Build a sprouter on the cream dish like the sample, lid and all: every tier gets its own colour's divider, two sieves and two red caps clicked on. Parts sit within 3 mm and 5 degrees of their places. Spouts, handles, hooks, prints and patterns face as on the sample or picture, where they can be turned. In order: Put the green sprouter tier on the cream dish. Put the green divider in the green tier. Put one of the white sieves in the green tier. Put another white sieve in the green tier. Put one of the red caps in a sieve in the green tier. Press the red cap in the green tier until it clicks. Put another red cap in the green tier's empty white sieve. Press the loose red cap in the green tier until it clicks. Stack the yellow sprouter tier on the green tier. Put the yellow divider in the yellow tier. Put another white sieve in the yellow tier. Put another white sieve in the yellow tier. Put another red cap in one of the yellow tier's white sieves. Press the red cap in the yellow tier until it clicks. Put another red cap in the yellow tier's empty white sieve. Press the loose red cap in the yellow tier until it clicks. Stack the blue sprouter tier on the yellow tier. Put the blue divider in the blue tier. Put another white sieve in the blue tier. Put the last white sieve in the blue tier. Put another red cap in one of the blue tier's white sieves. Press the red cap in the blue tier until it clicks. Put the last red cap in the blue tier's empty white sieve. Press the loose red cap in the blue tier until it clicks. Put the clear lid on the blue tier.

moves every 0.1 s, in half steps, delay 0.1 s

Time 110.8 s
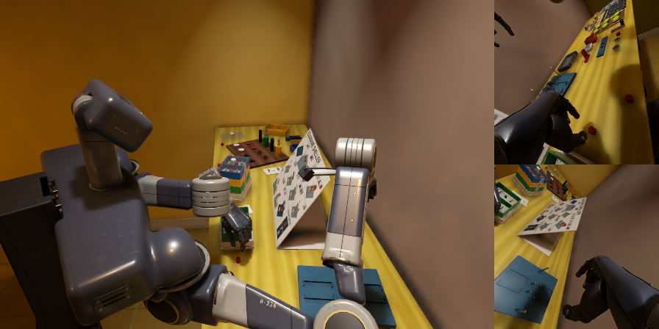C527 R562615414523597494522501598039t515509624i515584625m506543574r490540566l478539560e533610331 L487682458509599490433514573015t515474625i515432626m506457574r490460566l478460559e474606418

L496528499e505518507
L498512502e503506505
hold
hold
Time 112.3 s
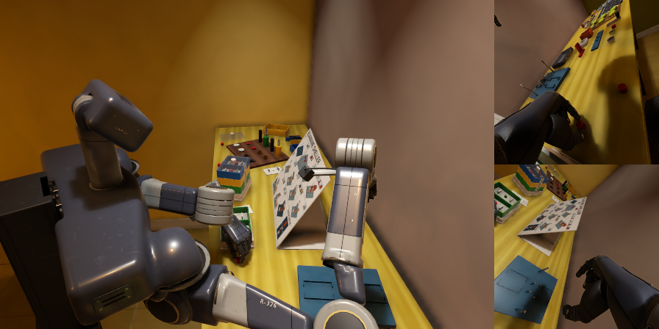C527 R562615415523597494522501598039t515509624i515584625m506543574r490540566l478539560e533610331 L487691458509599490433514573007t515469625i515437626m506457574r490460566l478460559e475612420

L498500500t500495500i501506500
Lt500499500i500503500
Lt500495498i501506498r500500499
Lt501490496i502511496m500500497r500500497l501500498
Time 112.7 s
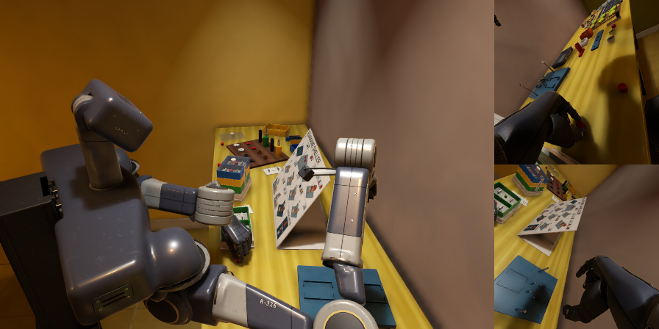C527 R562615414523597494522501598039t515509624i515584625m506543574r490540566l478539560e533610331 L487691458509599490433514573005t515468625i515440626m506457574r490460566l478460559e475612420

Lt501486495i502513495
Lm500500497r500500497l501499497
Lt501486496i502513496m500500497r500500497
Lm500500497l501500498
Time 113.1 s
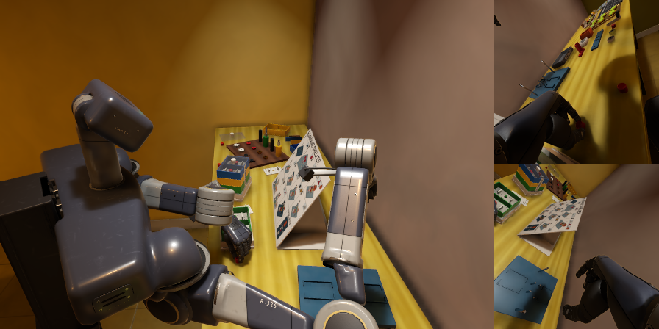C527 R562615415523597494522501598039t515509624i515584625m506543574r490540566l478539560e533610331 L487692458509599490433514573004t515468624i516441625m506456571r490460562l479460556e475612420

Lm500500497r500500497l500500498
L496496501
L496480501i502513495m500500497r500499497l500500498
L498460502e497472497
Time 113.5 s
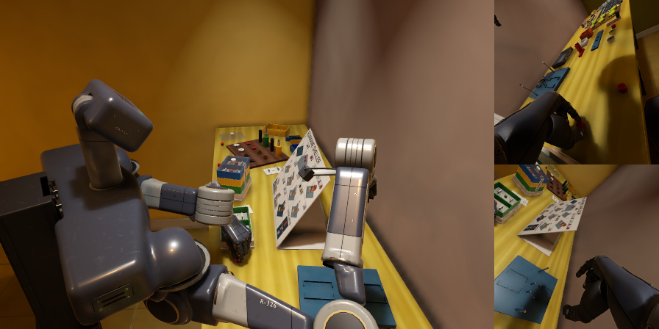C527 R562615415523597494522501598039t515509624i515584625m506543574r490540566l478539560e533610331 L487690458509599490433514573004t515467624i516441626m506456568r490460560l479460554e475611419

L499434506t502487496m500500497r500499497l500499498e494450499
L497414514500498500500e492452498
L494408527500496500500m500499497r500499498l500499498e496476499
L495414544500494500500e505490515
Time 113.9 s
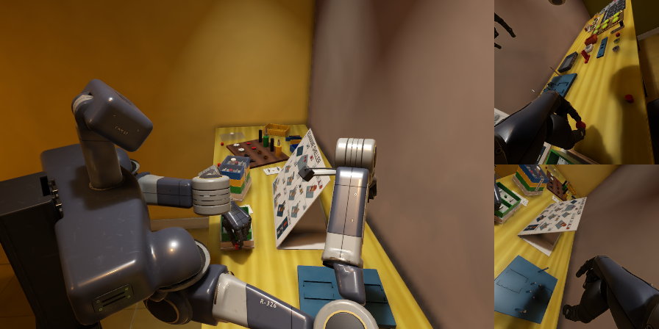C527 R562615414523597494522501598039t515509624i515584625m506543574r490540566l478539560e533610331 L486673461510599490432514572004t515467624i516441626m506456564r490459557l478459552e474602418

L494432566500490500500
L493452580500490500500r499498499
L491474578500490500500e518480569
L491490568502492500500e508466567
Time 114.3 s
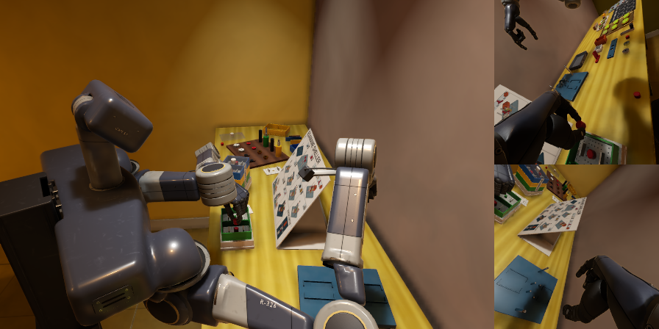C527 R562615415523597494522501598039t515509624i515584625m506543574r490540566l478539560e533610331 L485662477510599491427514567004t515467624i516441626m506455563r490457556l478459551e477599431

L493500568502492498500e503460572
L492508576500490498500e500464584
L492522584500488500500e501484590
L492534586502488500500e502510584
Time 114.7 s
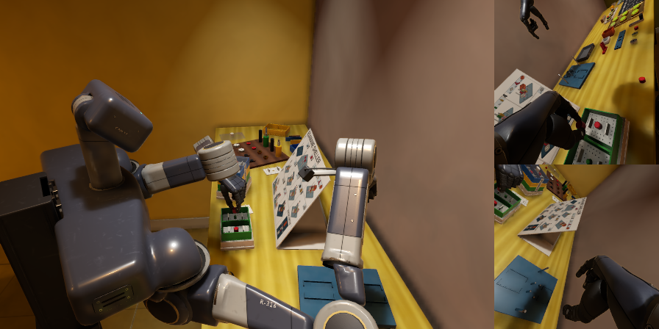C527 R562615414523597494522501598039t515509624i515584625m506543574r490540566l478539560e533610331 L484664493511599492422513562004t515467624i516441626m506455563r489457556l478459551e477592449

L494546564e505528562
L496552536502496498500
L497542514
L496526501
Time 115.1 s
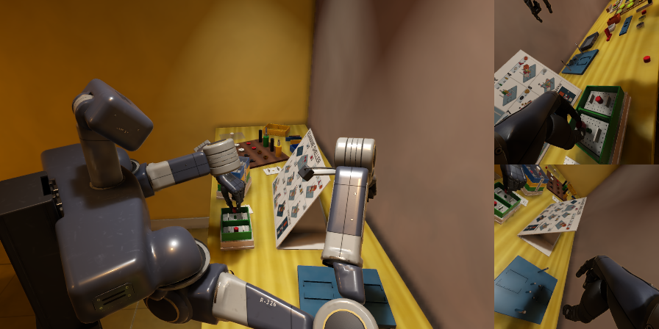C527 R562615415523597494522501598039t515509624i515584625m506543574r490540566l478539560e532610331 L483674503512599494420513559004t515467624i516441626m506455563r489457556l478459551e478599459

L496510499
hold
L498500500
hold
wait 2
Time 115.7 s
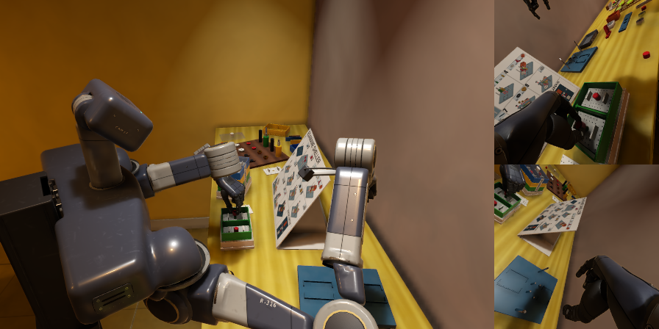C527 R562615415523597494522501598039t515509624i515584625m506543574r490540566l478539560e532610331 L483675503512599494420513559004t515467624i516441626m506455563r489457556l478459551e478600459

hold
hold
L498498500
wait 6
L498502500498500502500
L498502500495500503500
L498504502495500503500
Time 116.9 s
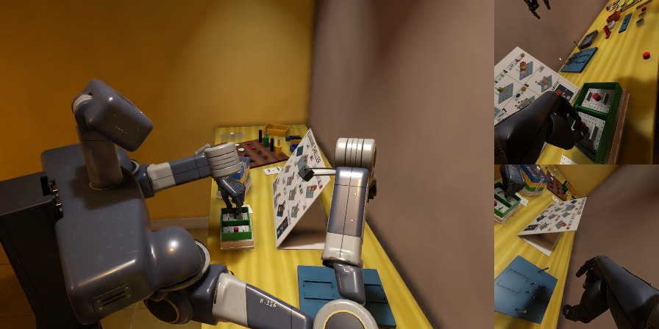C527 R562615415523597494522501598039t515509624i515584625m506543574r490540566l478539560e532610331 L483676503510599492420513558004t515467624i516441626m506455563r489457556l478459551e478600460

L498504502496500501500
L498508500
L498512500498500500500
L498514500
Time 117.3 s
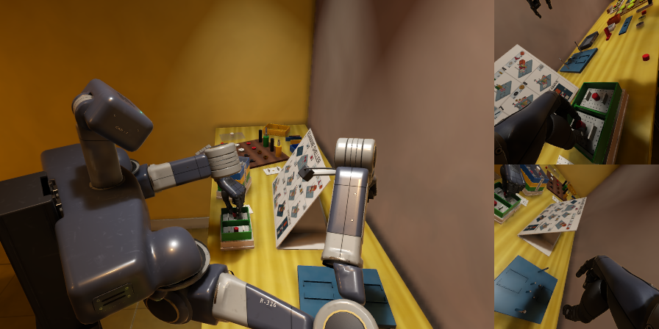C527 R562615415523597494522501598039t515509624i515584625m506543574r490540566l478539560e532610331 L483678503510599490420514558004t515468624i516441625m506455563r489457556l478459551e478602461

L498514500
hold
hold
hold
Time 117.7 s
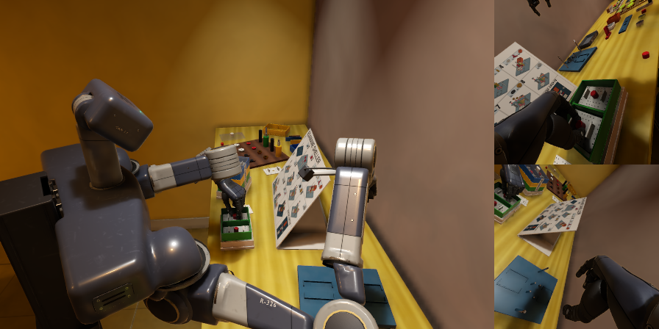C527 R562615415523597494522501598039t515509624i515584625m506543574r490540566l478539560e532610331 L483679503510599490420514558004t515468624i516441625m506455563r489457556l478459551e478603461

hold
Lt503487496
hold
hold
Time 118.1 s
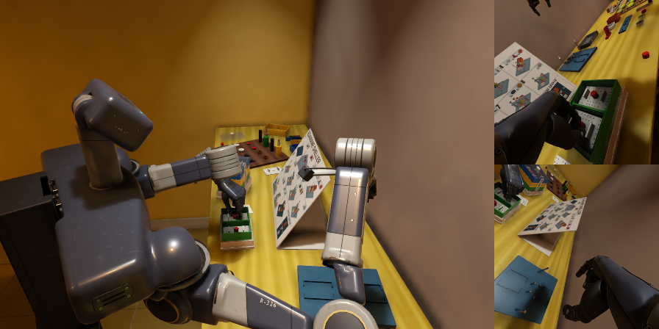C527 R562615415523597494522501598039t515509624i515584625m506543574r490540566l478539560e532610331 L483679503510599490420514558004t516468624i516441625m506455563r489457556l478459551e478603461

L498502500t501493498i501506498
Lt499500500i500499500
Lt499502500i500499500
L496498501t499503500i499498500
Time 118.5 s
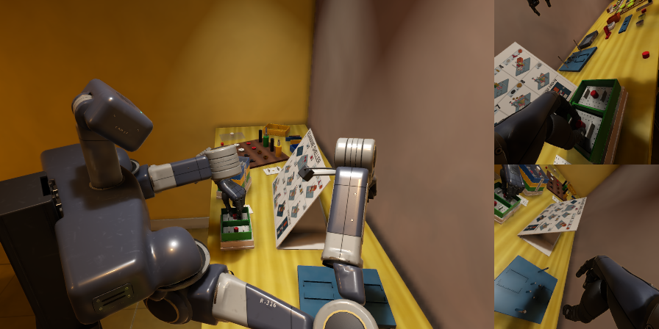C527 R562615415523597494522501598039t515509624i515584625m506543574r490540566l478539560e532610331 L483680503510599490420514558006t516469624i516439626m506455563r489457556l478459551e478603461

L498486502t500504500i500497500e498486502
L500474500i500497500e494466501
R496498499 L504474493503500503500t500501500i500496500m500500502r500501502l500501502e492460490
L509480488505500503500m500503504r501504504l500501504e494466478
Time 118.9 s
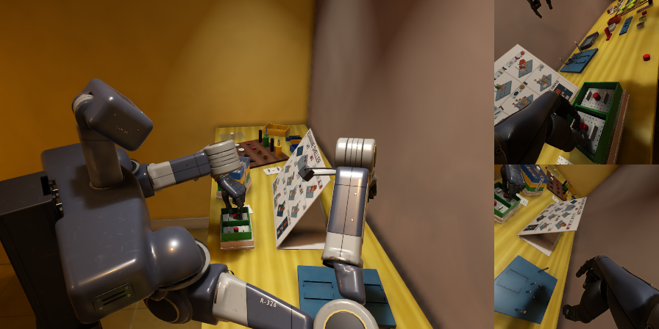C527 R562615415523597494522501598039t515509624i515584625m506543574r490540566l478539560e532610331 L484676503510599490420514558011t516472624i516436626m506455563r489457556l478459551e478599461

L514490485507500504500i499498500m500501507r500501505l500501503
L513502486507500504500t499500500m500500504r500501503l501501505
L508510493m500500503r500499505
L500514498m500500502l501501504
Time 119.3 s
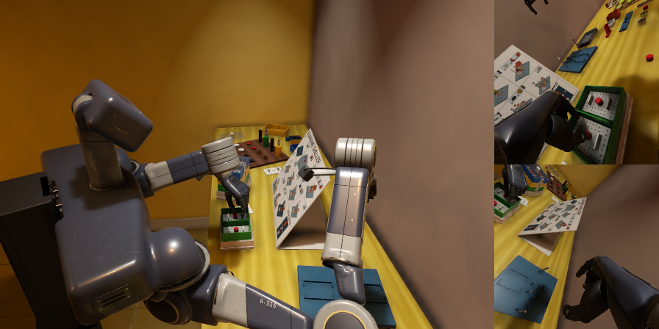C527 R562615414523597494522501598039t515509624i515584625m506543574r490540566l478539560e532610331 L487676500507600495419508559012t515472624i515434626m506457569r490459561l478460557e477595455

L496520501500500500500
L493530503m500500502r500500502
L495538503m500500502
L495542503t500506502m500500502r500501501
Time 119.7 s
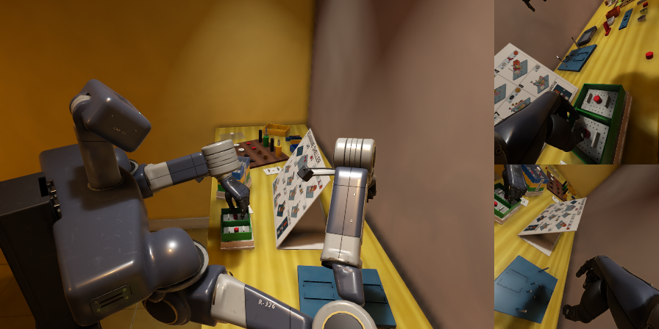C527 R562615414524597494522500598039t515509624i515584625m506543574r490540566l478539560e533610331 L486677500507600496419508559006t515466622i515434626m507457571r490459565l479461559e478597455

L498542502t499510504m500500502r500501501
Lt499513505
Lt499516506m500499502
L501538496t498518506
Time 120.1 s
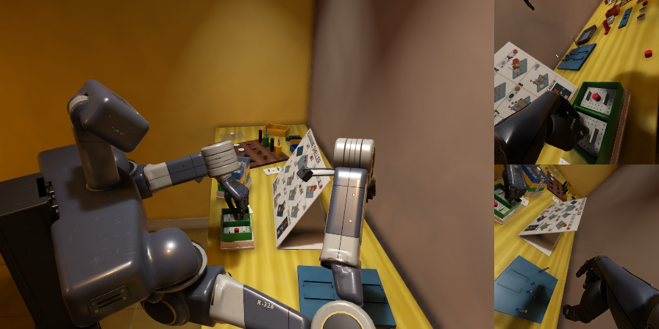C527 R562615414524597494522500598039t515509624i515584625m506543574r490540566l478539560e533610331 L485677501506600496419507558002t516462621i515434626m507457573r490460566l479461559e478598456

L503528497t498520506
L503518497t498522505e500498502
L501504496t498522504
L498492500t497520503
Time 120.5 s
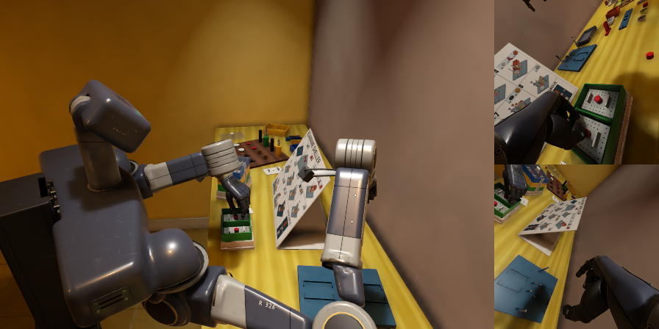C527 R563616414523597494522501598039t515509624i515584625m506543574r490540566l478539560e533610331 L487676500506600496420507559011t516471625i515434626m507456574r490460566l479461559e478596455

L496482501t497518502
L494478501t499505500
L494484499t501490499
Lt501486498
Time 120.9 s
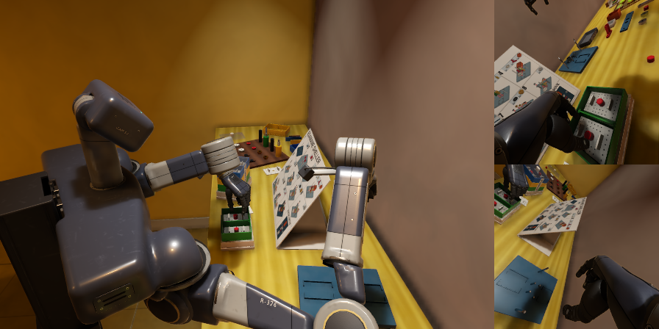C527 R562615415523597494522501598039t515509624i515584625m506543574r490540566l478539560e533610331 L487673500506600495419508559024t514484626i515434626m507456574r490460566l479461559e477594454

L498498500
hold
Lt500498499l500500501
hold
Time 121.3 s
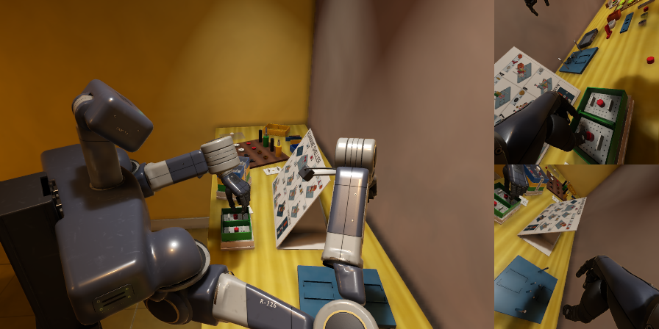C527 R562615415523597494522501598039t515509624i515584625m506543574r490540566l478539560e532610331 L487672500506600495419508559012t515473624i515434626m507456574r490460566l478461560e477594454

hold
L498500502
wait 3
L502484500500496500500
L512466501500492500500
